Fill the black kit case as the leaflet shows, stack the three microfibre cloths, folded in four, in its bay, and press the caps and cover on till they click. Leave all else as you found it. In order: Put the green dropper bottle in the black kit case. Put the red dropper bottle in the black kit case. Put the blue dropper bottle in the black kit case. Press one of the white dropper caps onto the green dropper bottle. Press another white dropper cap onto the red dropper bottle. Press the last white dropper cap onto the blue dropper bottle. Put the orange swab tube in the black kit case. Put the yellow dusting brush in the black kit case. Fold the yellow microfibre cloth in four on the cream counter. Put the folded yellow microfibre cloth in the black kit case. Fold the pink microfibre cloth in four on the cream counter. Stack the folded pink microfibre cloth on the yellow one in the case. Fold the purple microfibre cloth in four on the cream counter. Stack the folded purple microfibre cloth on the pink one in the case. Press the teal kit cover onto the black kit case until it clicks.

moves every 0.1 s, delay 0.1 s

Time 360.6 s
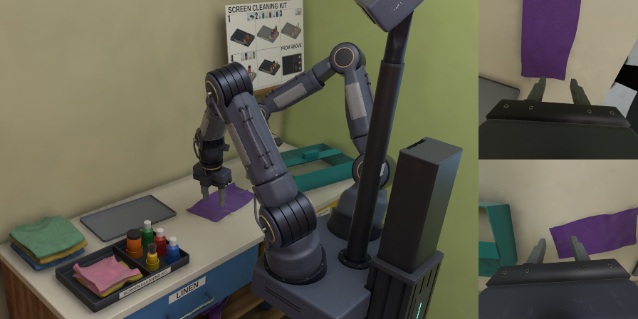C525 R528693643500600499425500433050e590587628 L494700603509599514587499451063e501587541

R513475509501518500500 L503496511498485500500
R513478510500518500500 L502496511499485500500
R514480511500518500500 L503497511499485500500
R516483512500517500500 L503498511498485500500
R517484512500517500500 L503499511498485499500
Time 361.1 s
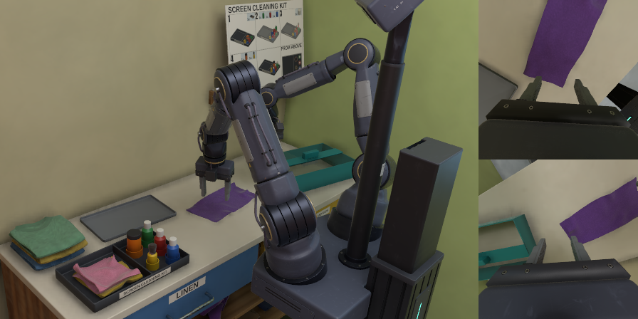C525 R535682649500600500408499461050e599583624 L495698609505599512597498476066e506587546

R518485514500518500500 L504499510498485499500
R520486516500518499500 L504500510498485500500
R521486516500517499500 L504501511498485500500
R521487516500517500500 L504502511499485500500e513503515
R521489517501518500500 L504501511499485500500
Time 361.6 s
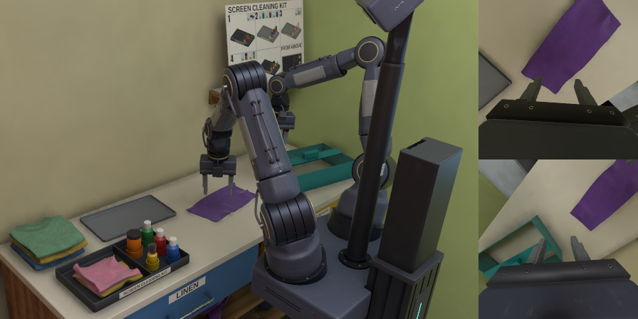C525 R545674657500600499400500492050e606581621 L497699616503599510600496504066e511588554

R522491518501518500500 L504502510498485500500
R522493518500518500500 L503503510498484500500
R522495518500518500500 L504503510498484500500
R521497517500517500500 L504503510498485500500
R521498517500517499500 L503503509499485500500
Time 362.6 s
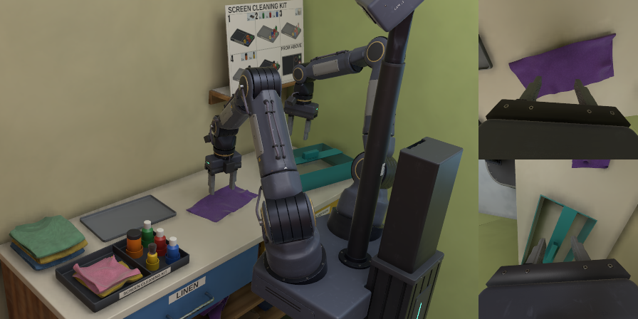C525 R567670678500600500415500553050e612581621 L500703626500600504582498557066e521595567

R521499519500518500500 L502508506498485500500
R520499519500517500500 L502510505498485500500
R519499517500515500500 L502512504499486500500
R516499514500513500500 L501513502499489500500
R512499510501510499500 L500512501499492500500
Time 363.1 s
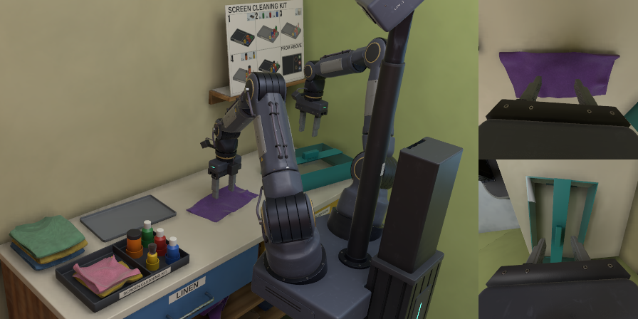C525 R577670688499600500435500576050e612582624 L501708630500600501564500576066e524600574

R508499506501506499500 L500508500500495500500
R503499502500503500500 L500504499
L500501499500499500500
hold
hold
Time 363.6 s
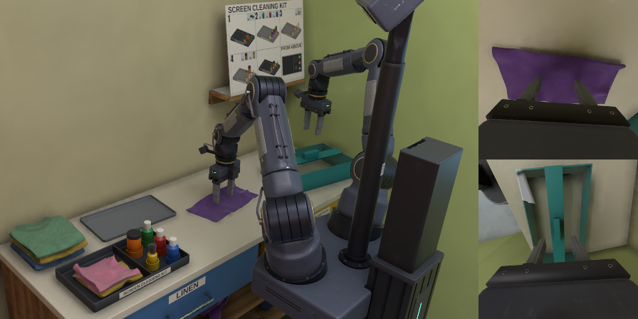C525 R580670691500600500442500582050e612583625 L501712630500600500559500581066e524602575

hold
hold
R500499498 L500499498
R499498497 L499499498
hold
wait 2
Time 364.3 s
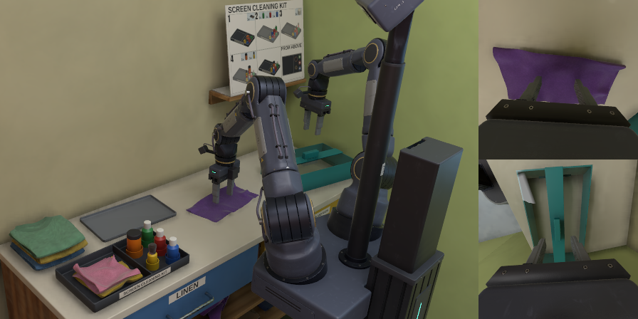C525 R579670690500600500442500581050e612582625 L501712630500600500559500581066e524602575

L500502499
L500506499
L500508498
L500508498
L501506499
L501504499
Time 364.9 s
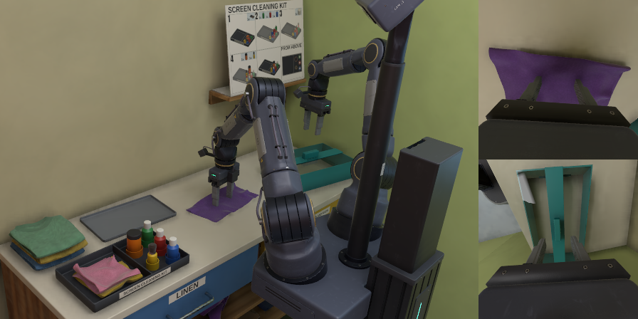C525 R579670690500600500442500581050e612582625 L501715630500600500559500581066e524603577

L500504499
hold
L500504499500500500493
hold
hold
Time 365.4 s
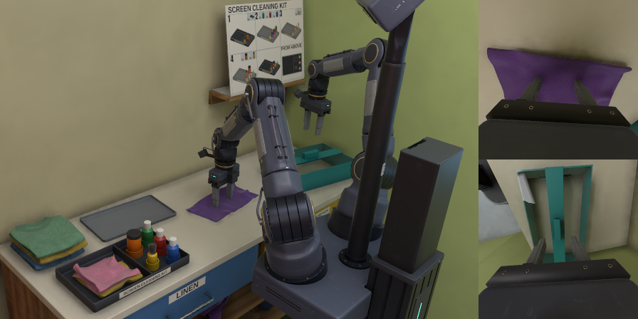C525 R580670690500600500442500581050e612583625 L501715630500600500559500581062e523603577

hold
hold
hold
L500504498500500500492
hold
hold
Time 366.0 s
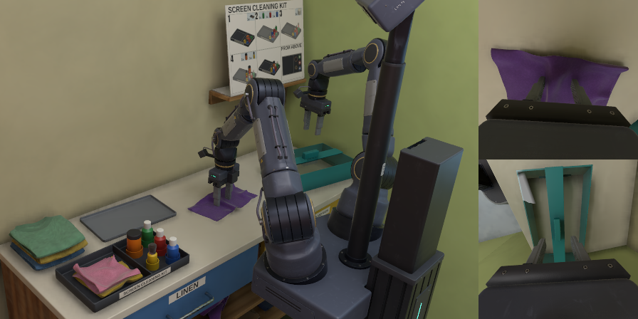C525 R580670690500600500442500581050e612583625 L501715630500600500559500580052e523604577

hold
L501504498500500500493
hold
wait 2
L500504498500500499492
hold
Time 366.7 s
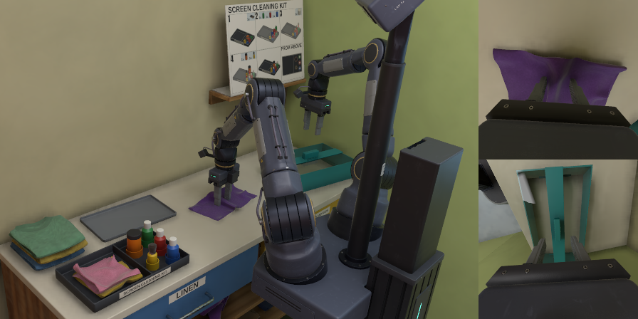C525 R580670690500600500442500581050e612583625 L501715630500600500559500580040e523604577

hold
hold
L500504498500500500493
hold
hold
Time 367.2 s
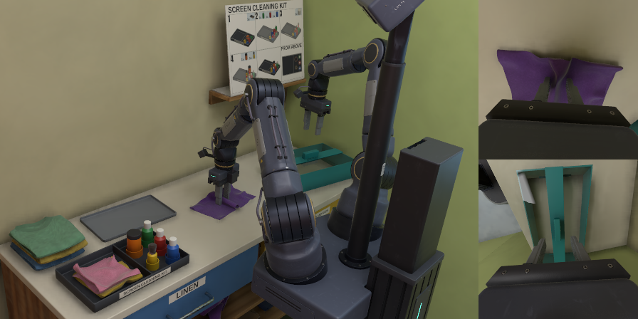C525 R580670690500600500442500581050e612583625 L501715630500600500559500580032e523604577

hold
L501504498500500500492
hold
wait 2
L501504498500500500492
hold
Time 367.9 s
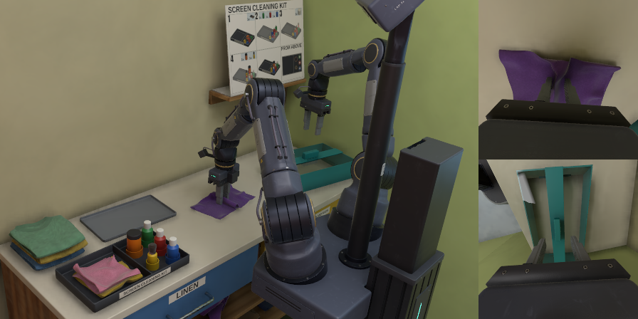C525 R580670690500600500442500581050e612583625 L501715630500600500559500580019e523604577

hold
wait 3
L500503498500500499495
L500502498500500499491
L501501498500500500491
L501500498500500500492
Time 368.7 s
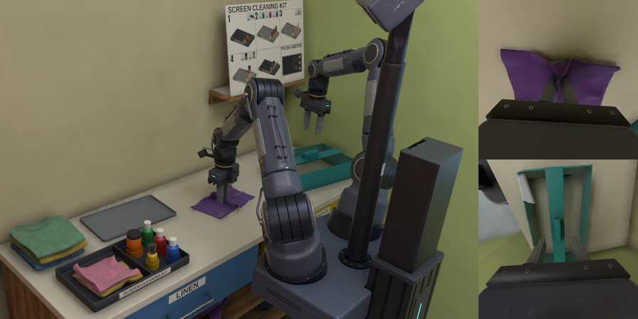C525 R579670690500600500442500581050e612583625 L501715630500600500560500580010e523603576

L501500498500500500495
L500499499
hold
L500499499
hold
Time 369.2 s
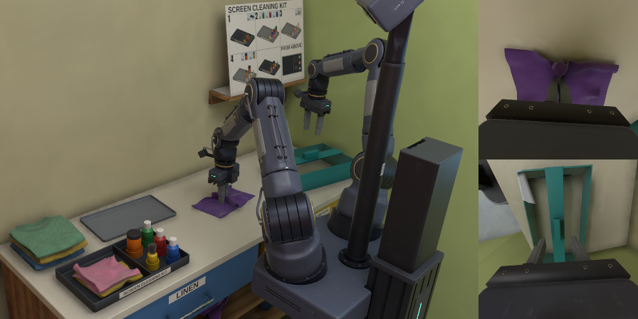C525 R580670690500600500442500581050e612583625 L501715630500600500559500580003e523603576

L500498499
hold
L500498499
L500497498
L500495498
L500492499
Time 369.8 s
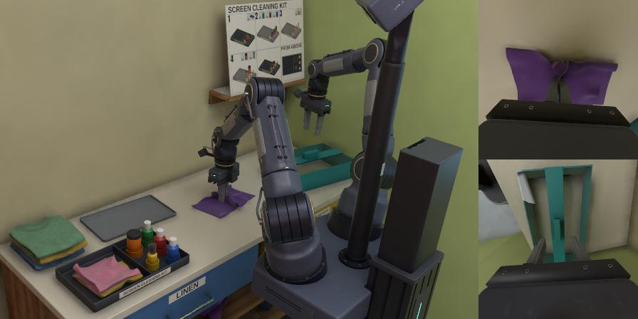C525 R579670690500600500442500581050e612582625 L501714630500600500559500580003e523603576

L501489499
L500486499
L500484499
L500484499
L500486498
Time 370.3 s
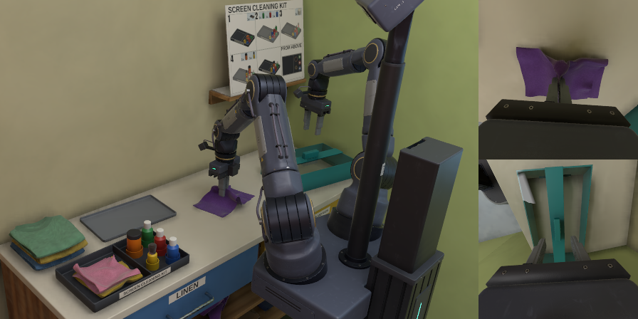C525 R579670690500600500442500581050e612582625 L501707630500600500559500580003e524599573

L499491498
hold
L500500499
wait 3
L500495499
L500489499
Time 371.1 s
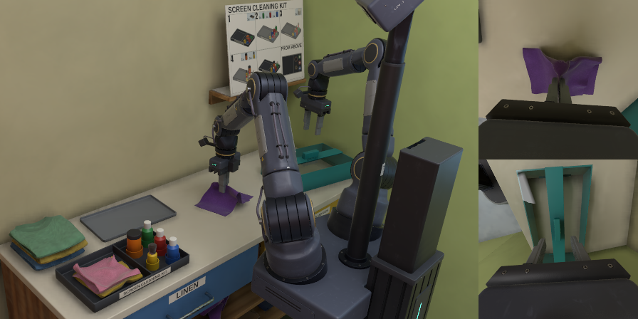C525 R579670690500600500442500581050e612582625 L501705630500600500559500580003e524598572

L500478499
L500470498
L500466498500498500500
L500465497500496500500
L500467496500494500500
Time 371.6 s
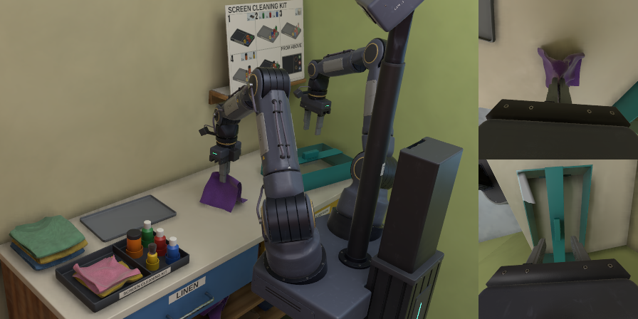C525 R580670690500600500442500581050e612582625 L501692630500600500558500581003e526592566

L499469493500492500500e507490488
Re496500499 L495470488500490500500
L494472483500488500500
L490476478500486500500
L489478475499486500500
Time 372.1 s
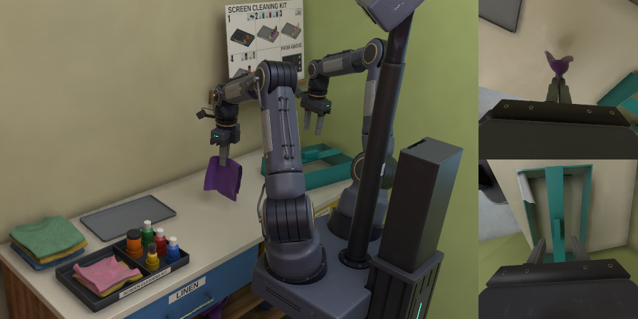C525 R579670690500600500442500581050e611582624 L499676625500600500543500590003e528586557

L488481474499487500500
L487483474500487500500
L486486474500486500500
L485488474500487500500
L488491479500490500500
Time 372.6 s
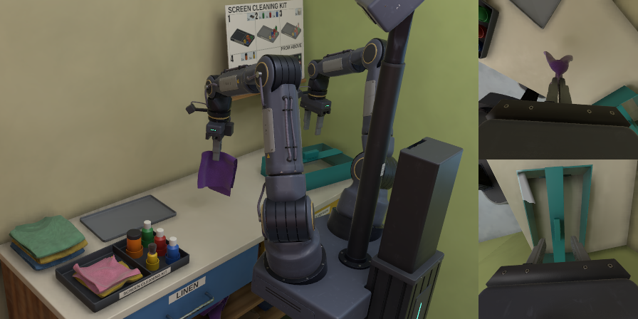C525 R580670690500600500442500581050e611582624 L493667612500600500519500598003e528580546

L492494486500494500500
L497498493500497500500
L499499497
hold
hold
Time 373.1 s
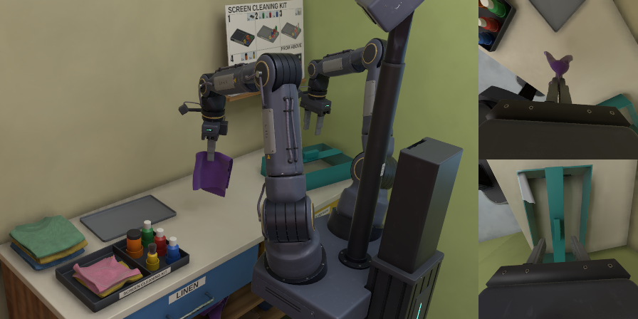C525 R579670690500600500442500581050e611582624 L490666607500600500511500599003e527579543

hold
hold
hold
hold
hold
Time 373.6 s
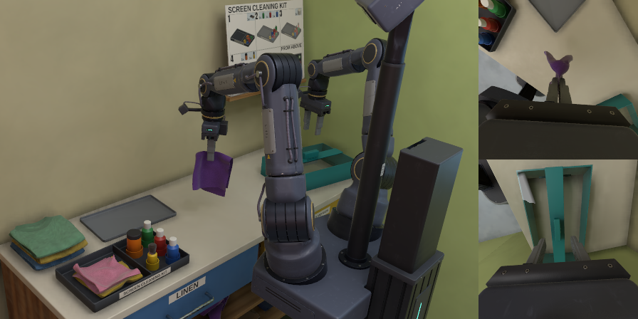C525 R579670690500600500442500581050e611582624 L490665607500600500512500599003e527579543

hold
hold
hold
hold
hold
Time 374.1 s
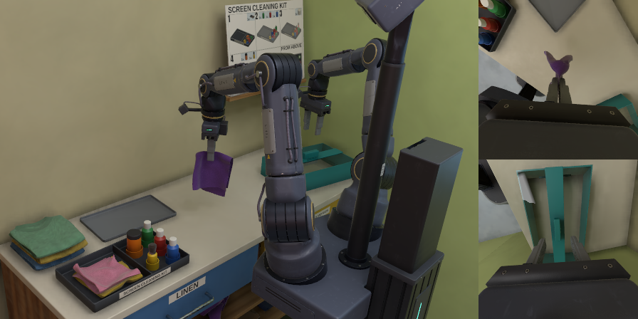C525 R579670690500600500442500581050e611582624 L490666607500600500512500599003e527579543

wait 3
L500499498
L497498496500499500500
L494496492500498500500
L488494486500496500500
L483492480500494500500
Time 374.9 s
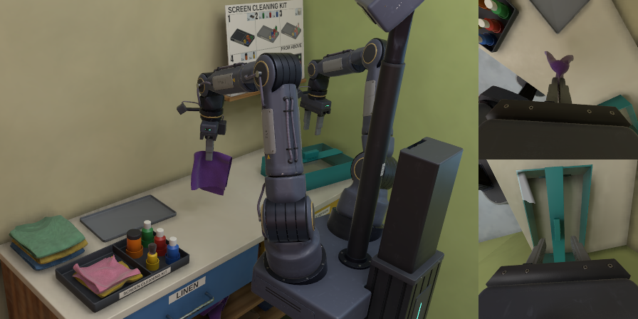C525 R579670690500600500442500581050e611582624 L487664604500600500509500600003e526578541

L478490475500492500500
L475490472500492500500
L473491470500492500500
L473492471500492500500
L473494472499491500500e495498491
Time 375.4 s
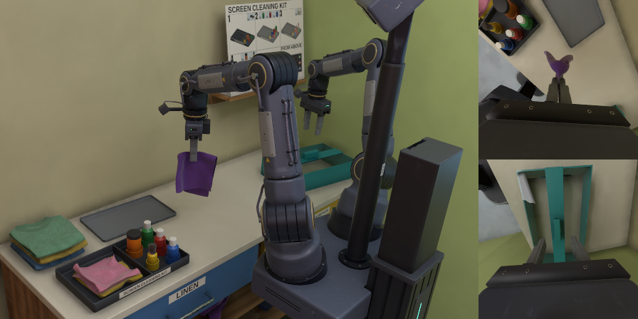C525 R579670690500600500442500581050e611582624 L475660590501600500494500600003e522577533

L473495472499491500500e495499493
L472495471500491501500e493499492
L472496471500490501500
L472497472500490500500
L471498473500490500500
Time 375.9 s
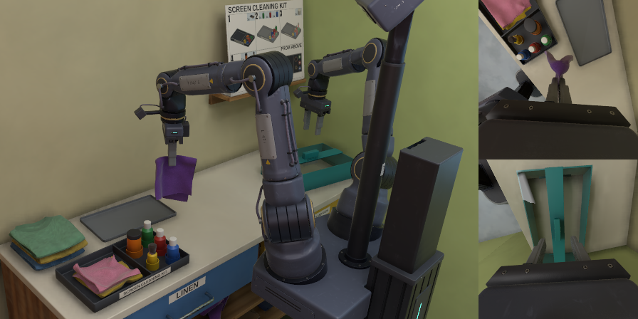C525 R579670690500600500442500581050e611582624 L460658576500600500477500597003e518576529

L472498473500490500500
L472499472500490500500
L471499472500489501500
L471500472500488501500
L471501472500488500500
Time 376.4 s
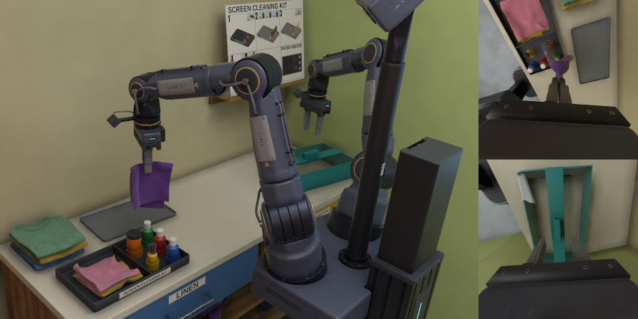C525 R579670690500600500442500581050e611582624 L445657561500600500459500591003e513578528

L471501473500488500500
L471501474500488500500
L471501474500488501500
L470502474500489501500
L469504474500490501500
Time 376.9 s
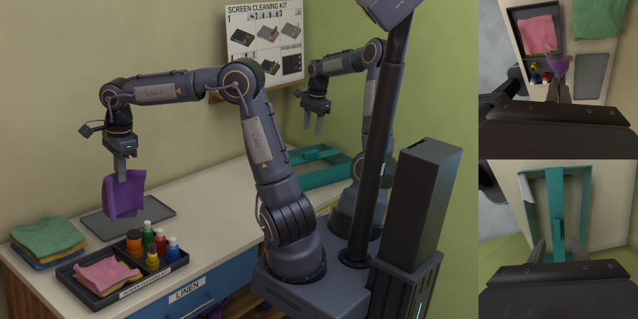C525 R579670690500600500442500581050e611582624 L430658548500600500440500580003e504582530

L469508474500491500500
L469512476500492500500e473518510
L472516480500492500500
L477520485500493501500
L483524490
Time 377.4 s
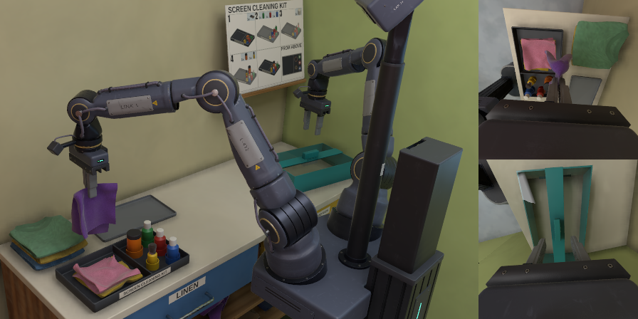C525 R579670690500600500442500581050e611582624 L414666536500600500429500570003e491590534

L489525494500498501500
L495519497500499500500
L498513499
L500506500
hold
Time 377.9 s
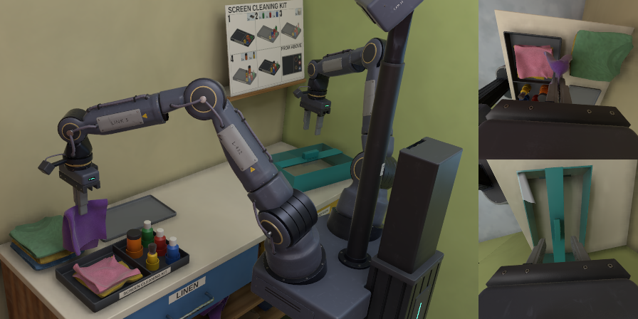C525 R579670690500600500442500581050e611582624 L411675535500600500428500569003e486594535

hold
hold
hold
hold
hold
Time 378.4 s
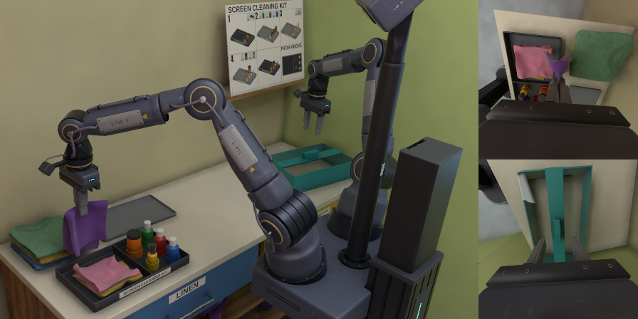C525 R579670690500600500442500581050e611582624 L411675535500600500428500569003e486594535

L501499500
hold
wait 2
L502503499500500501500
L503507500499500502500
L503512500498500502500
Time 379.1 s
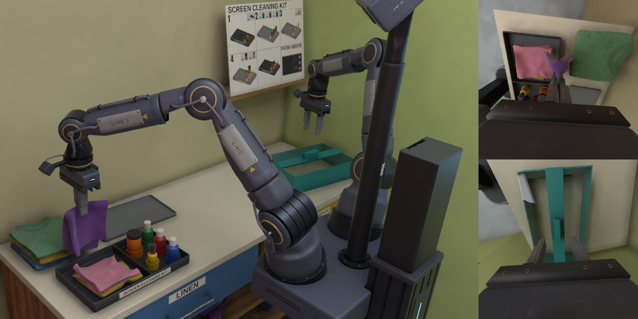C525 R579670690500600500442500581050e611582624 L412676535499600500428500569003e487594535

L504516501497500503500
L504518501497500503500
L504518500497500503500
L503516499498500502500
L502513499
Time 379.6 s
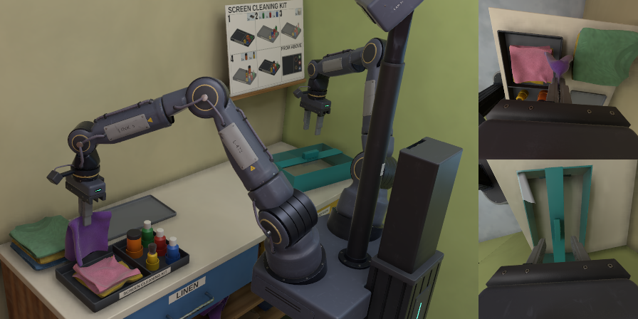C525 R579670690500600500442500581050e611582624 L413685536495600494428500569003e488595539

L502509498500500501500
L503507497501500502500
L506504495503500503500
L509502492504500503500
L510501489504500504500
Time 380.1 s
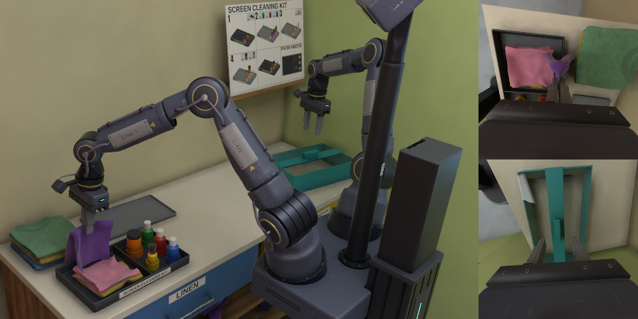C525 R579670690500600500442500581050e611582624 L415689534491600497428496569003e489593537

L511502488505501504500
L511502488505501504500
L510501490505500504500
L506500494504500503500
hold
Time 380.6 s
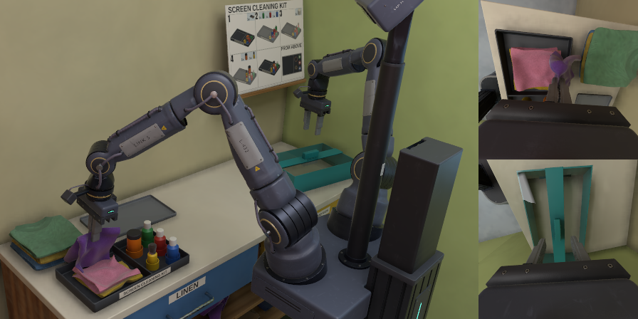C525 R579670690500600500442500581050e611582624 L420690529484599505429485569003e493587528

hold
hold
hold
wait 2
L504500497500500503500
L507500495500500506500
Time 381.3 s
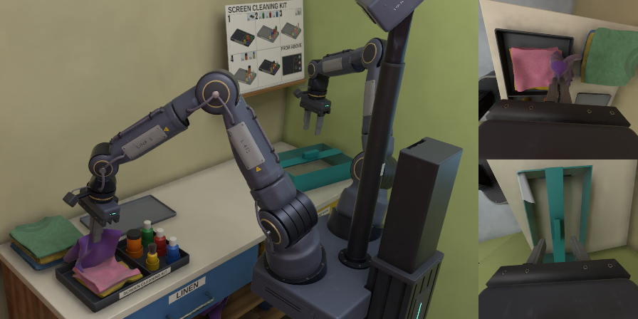C525 R579670690500600500442500581050e611582624 L420690529483598506429484569003e494587528

L511499492501501508500
L514499491503501510500
L516501489504501511500
L516504487505502511500
L515507486507503511500
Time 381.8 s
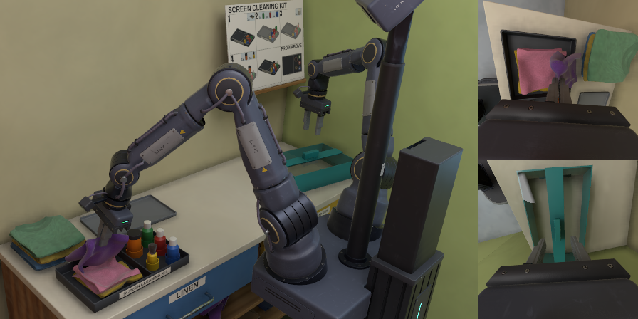C525 R579670690500600500442500581050e611582624 L426691525467594510435470569003e502581516

L514509485509502510500
L511509486509502507500e501503463
L508510488509502504500e497505472
L507510489509502503500e494507477
L507512488510501503500e491508479
